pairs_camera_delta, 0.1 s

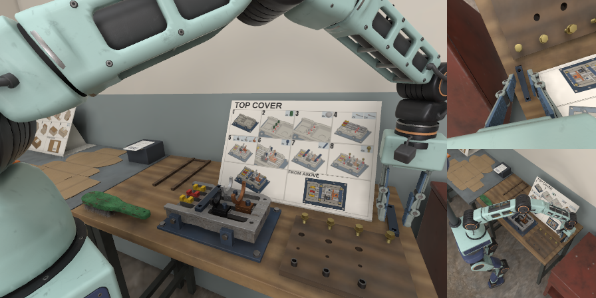R 381 142 502, 5 94 34, -86 -13 49, 32. Base. Camera 360, -6 -94 -34

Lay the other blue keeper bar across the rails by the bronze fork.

position x=+1 y=+5 z=+1 rotation rx=+0.0 ry=+0.0 rz=-0.1 | base forward=+0 left=+0 turn_left=+0.0
